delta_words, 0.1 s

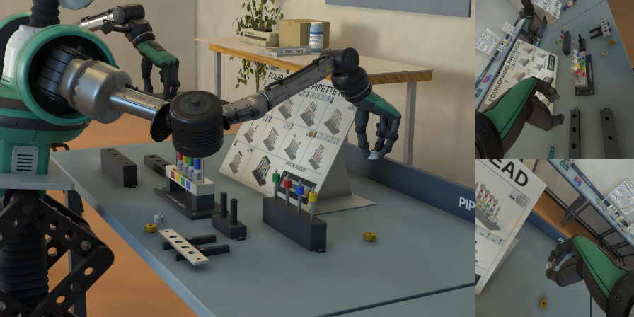R 285 387 1607, -1 100 0, 90 1 43, 14, tips 17 30 125, 24 59 125, 6 59 125, -10 41 61, -21 40 55. L -196 329 1948, 0 100 -1, -82 0 57, 33, tips 15 -23 125, 23 -71 125, 6 -71 126, -10 -40 66, -21 -39 60. Base. Camera 548, 0 24 97, 100 0 0

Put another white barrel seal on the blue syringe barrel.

R left 3 up 3 near 4 tipaway 0 close 14t501505499i499497499m500498499r500500500l501500501 L left 4 up 2 near 4 tipaway 0 open 1t500500500m500500500r500500500l500500500 B465487500
